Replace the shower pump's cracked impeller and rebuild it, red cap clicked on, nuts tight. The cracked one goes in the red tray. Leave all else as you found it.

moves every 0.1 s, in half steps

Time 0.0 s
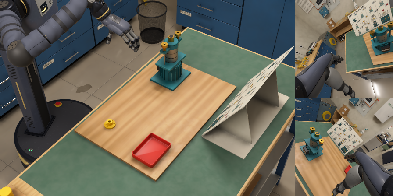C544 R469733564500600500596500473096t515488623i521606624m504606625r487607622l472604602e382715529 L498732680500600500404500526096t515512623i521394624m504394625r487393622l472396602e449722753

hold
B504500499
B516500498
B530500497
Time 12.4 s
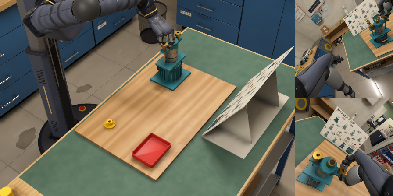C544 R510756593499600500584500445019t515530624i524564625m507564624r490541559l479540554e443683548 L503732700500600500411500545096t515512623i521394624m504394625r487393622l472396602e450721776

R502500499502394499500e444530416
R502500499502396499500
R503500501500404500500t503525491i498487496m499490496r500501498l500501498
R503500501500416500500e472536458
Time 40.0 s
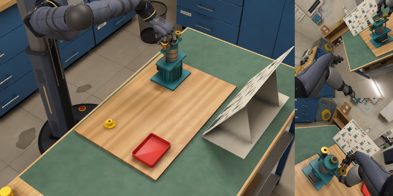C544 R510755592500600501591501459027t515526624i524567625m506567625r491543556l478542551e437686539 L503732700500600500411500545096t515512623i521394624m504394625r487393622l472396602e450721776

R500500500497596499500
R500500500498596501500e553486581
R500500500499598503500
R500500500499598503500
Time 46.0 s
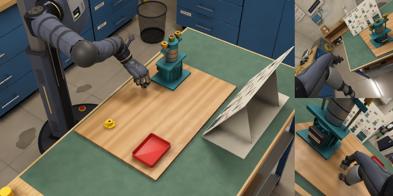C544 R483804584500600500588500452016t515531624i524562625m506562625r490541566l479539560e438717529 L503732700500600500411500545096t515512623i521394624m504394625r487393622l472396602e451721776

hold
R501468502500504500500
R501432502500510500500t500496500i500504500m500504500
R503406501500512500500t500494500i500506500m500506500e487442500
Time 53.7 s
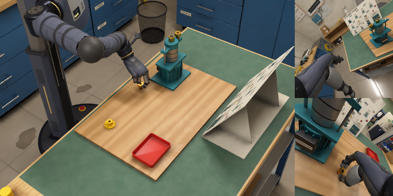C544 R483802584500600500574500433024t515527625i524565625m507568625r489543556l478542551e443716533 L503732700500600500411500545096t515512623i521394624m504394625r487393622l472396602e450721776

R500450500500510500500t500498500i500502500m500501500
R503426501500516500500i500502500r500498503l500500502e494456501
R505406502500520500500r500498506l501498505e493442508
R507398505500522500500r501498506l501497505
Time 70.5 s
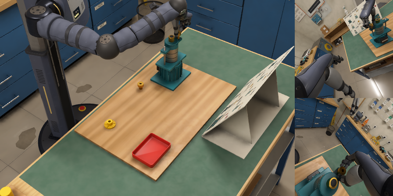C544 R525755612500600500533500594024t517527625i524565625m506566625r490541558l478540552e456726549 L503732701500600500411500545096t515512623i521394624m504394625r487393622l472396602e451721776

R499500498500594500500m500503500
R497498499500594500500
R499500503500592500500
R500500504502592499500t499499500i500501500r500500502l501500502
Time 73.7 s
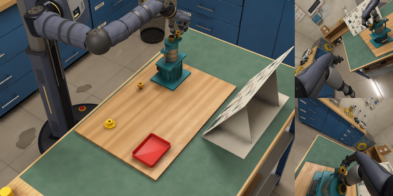C544 R525755612500600500577500564019t515530624i523565625m506564625r490542556l478542551e450713541 L503732700500600500411500545096t515512623i521394624m504394625r487393622l472396602e450721776

R501498502500414500500e522552520
R501498502500408500500e535572543 Le504502498
R501500502500404500500t500513496i499493498m500496498r500501500
R499500503502428499500t500505499i500498500m500498500
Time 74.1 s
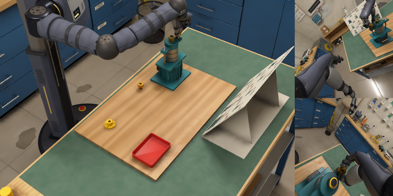C544 R525755612500600500521500598020t515529624i523565625m506563624r490542556l478542551e456725549 L503732700500600500411500545096t515512623i521394624m504394625r487393622l472396602e451721776

R499500503500464500500t500499500i500501500m500501500r500499500
R498500501498520501500t500499500i500502500m500502500r500499500
R500500500497572499500t500498500i500504500m500504500
R497500499497592499500i500503500
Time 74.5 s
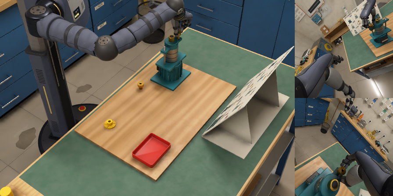C544 R525755612500600500545500589026t515526625i523568625m506566625r490542556l478542551e455725547 L503732700500600500411500545096t515512623i521394624m504394625r487393622l472396602e451721776

R497498499500594500500i500501500
R498500501500592500500t500499500r500500501l500499501
R501500502500592500500m500501500r500498503l501497503e494484492
R501500502500594500500r500499506l500499504
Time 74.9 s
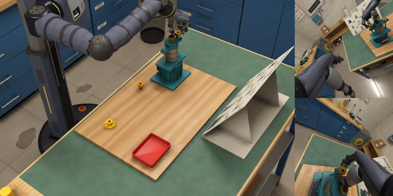C544 R525755612499600500592501539028t515525625i523568625m506568625r490540558l478540553e451721542 L503732700500600500411500545096t515512623i521394624m504394625r487393622l472396602e450721776

R500500500500600500500i500501500r500499504l500499503
R500500500500606500500r500500503l501499505
R501500502498610501500r500500502l501499504
R501500502498612501500r500500502l501500504e542472582
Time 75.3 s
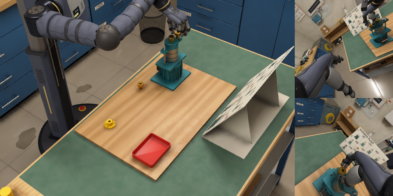C544 R525755612500600501592501462029t515525625i523569625m506568625r490540563l479539558e457716551 L503732700500600500411500545096t515512623i521394624m504394625r487393622l472396602e450721776

R501500502498612501500r500500502l500500502e541470594
R500500500496610502500r500500502e530448599
R497500499496610502500r500500502e521434606
R499496498498608501500t500504500i500497500m500498501e517462604
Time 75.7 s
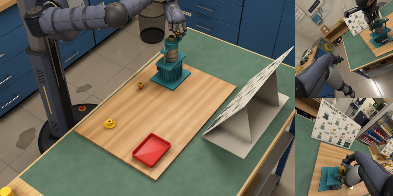C544 R525755612500600500534500406029t515525625i523569625m506568625r490540565l478539559e464706572 L503732700500600500411500545096t515512623i521394624m504394625r487393622l472396602e451721776

R498496501500578500500t500506500i500495500m500496501
R498498501498538501500m500495500
R499500498498476501500t500502499i500499500m500499499
R499500498500420500500t501508497i500498499m500496498r500500499l500500499e480466434
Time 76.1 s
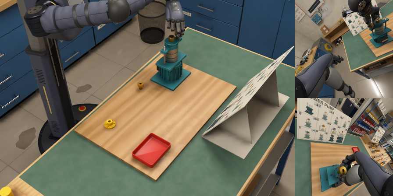C544 R526755613500600500527500404022t515529624i524565625m506566625r490540566l478539559e465705579 L503732701500600500411500545096t515512623i521394624m504394625r487393622l472396602e451721776

R498498496501394502500t501514495i499494498m500493497r500500497l501500497e468456411
R496498497501390502500t500517495i499494498m500492497
R498498496502390499500i499494498r500500497l501501497
R498498496502388499500r500500497l501501497
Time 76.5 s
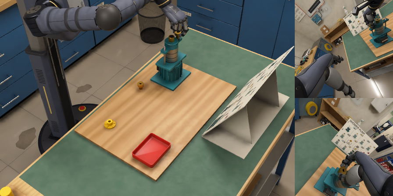C544 R525755613500600500589500454019t517530624i523564625m506565625r490540562l479539556e458701560 L503732701500600500411500545096t515512623i521394624m504394625r487393622l472396602e450721776

R498498496500388500500
R501498497500390500500t498515495r500500497l500500498
R501498497502398499500
R501498497504406498500r500501497l500500498e480538461
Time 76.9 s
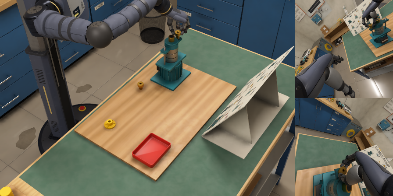C544 R525755613499600499595501531019t517531624i523564624m506565625r490540559l479540553e451708544 L503732700500600500411500545096t515512623i521394624m504394625r487393622l472396602e450721776

R503498496502410499500
R503498496502414499500
R504498498502414499500r500501499l500501499
R504498500502410499500e530570532
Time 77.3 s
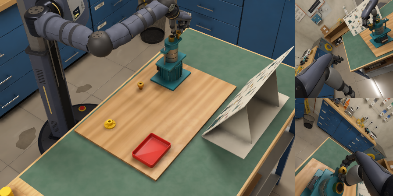C544 R525755612500600499557501582019t517530624i523564624m506565625r490541557l479540552e451717542 L503732700500600500411500545096t515512623i521394624m504394625r487393622l472396602e451721776

R504498500502404499500t498515496e541574558
R504498500503420501500t499507498i500498499m500497499
R503498501503450501500t500500499i500501500m500501500l500499500
R503498501500502500500t500499500i500502500m500502500
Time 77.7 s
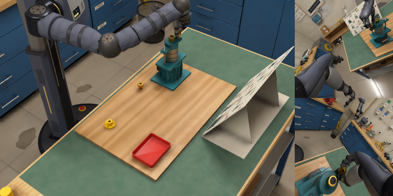C544 R525755612500600500513500599022t518528624i524564624m506565625r490541557l478540552e458726552 L503732700500600500411500545096t515512623i521394624m504394625r487393622l472396602e450721776

R503500501500558500500t499498500i500503500m500503500
R499500498500588500500r500499500
R497500499500594500500i500501500e469476453
R498498501500592500500i500499500
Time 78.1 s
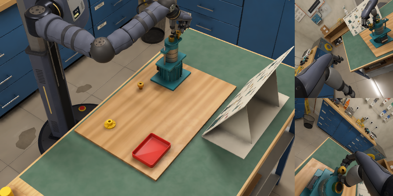C544 R525755612500600499569501572026t517527624i524567624m506568625r491540557l478540552e452724543 L503732700500600500411500545096t515512623i521394624m504394625r487393622l472396602e450721776

R499498503500592500500
R501500502502592499500t500499500r500500501l501500501e502480504
R501500502502598499500r500500502
R500500500500604500500t499499500i500501500l500500502
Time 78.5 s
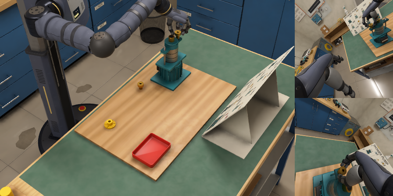C544 R525755612500600500600500508026t517526624i524566624m506568625r491540558l479540552e452719544 L503732700500600500411500545096t515512623i521394624m504394625r487393622l472396602e451721776

R502498499498610501500i500502501r500500502
R501500502498612501500r500500502l500500502e543476579
R501500502500612500500e540474587
R498502501499610503500r499500503l500500503e534454597
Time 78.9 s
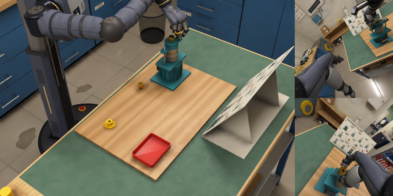C544 R525755612501600501573500432027t516526624i524568625m506568625r491540560l478540555e461713559 L503732700500600500411500545096t515512623i521394624m504394625r487393622l472396602e451721776

R498502501499610503500t499499500m500501500r500500504e525438606
R500498500498612501500t499500500i500499500m500500501r500500504l501499504e521456611
R498496501498590501500t499504500i500495500m500496500r500500504
R498496501499552503500i500495500m500495500
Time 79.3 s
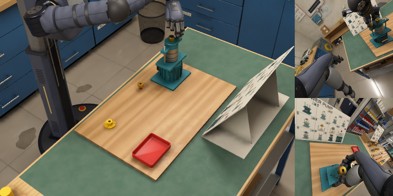C544 R525755613500600500511500401024t515527624i524566626m506567625r490540566l479539559e465706580 L503732701500600500411500545096t515512623i521394624m504394625r487393622l472396602e451721776

R499500498501524502500t500504500i500496500m500495500
Rt500501500i500498500m500499500
Rt502508498i499496498m500497498r500500498l500501499
Rt502515496i499493498m499495497r500500497l500500498
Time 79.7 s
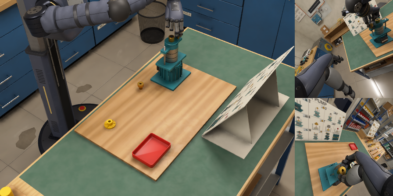C544 R525755612500600500505500400021t515528624i524564625m507564625r490540565l479539559e466707583 L503732700500600500411500545096t515512623i521394624m504394625r487393622l472396602e451721776

Rt502517495i499492497m499493497r500500497l501500497
R500498500500470500500r500500497l501500497
R501498497500426500500t502516495i498490497m500493498r500500497e482474435
R501498497500398500500r500500497l500500498
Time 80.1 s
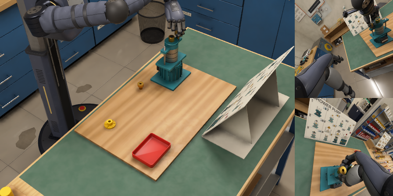C544 R525755612500600500540500408019t515530624i524564625m506563625r490540561l479539555e464704576 L503732700500600500411500545096t515512623i521394624m504394625r487393622l472396602e451721776

R499498498500390500500r500500497l500500498
R500500500502390499500e462496400
R502500499502390499500r500501497l500501498
R500500500502390499500
